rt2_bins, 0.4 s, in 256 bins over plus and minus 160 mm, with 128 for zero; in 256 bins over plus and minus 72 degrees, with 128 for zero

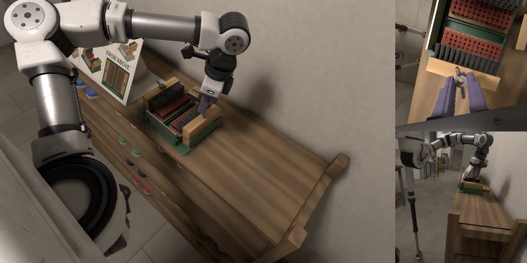R 628 87 137, -9 18 -98, 89 47 0, 18. Base. Camera 265 -187 595, 48 38 -79, 66 -75 4

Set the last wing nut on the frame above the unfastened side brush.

0 129 128 114 128 128 129 255 128 128 128
